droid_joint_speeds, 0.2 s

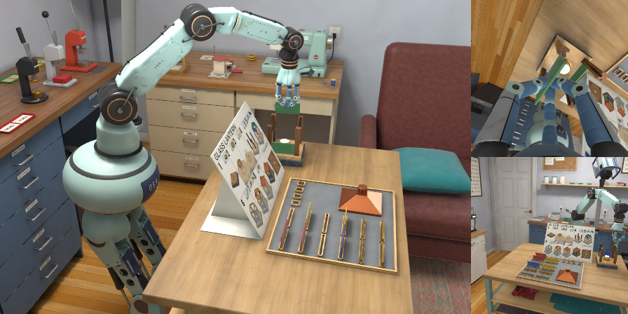R joints -33 39 68 -1 68 121, 509 344 1061, 0 4 -100, 5 -100 -4, 1, tips 0 -11 147, 6 4 146, -6 4 146. Torso joints 306. Base. Camera 742 -1400 1780, -21 85 -48, 97 24 0

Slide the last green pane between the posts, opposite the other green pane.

[-0.02, 0.08, -0.11, -0.09, 0.13, 0.10, 1.00, 0.000, 0.000, 0.000, 0.000, 0.000, 0.000, 0.000, 0.000, 0.000, 0.000, 0.000, 0.000, 0.00]
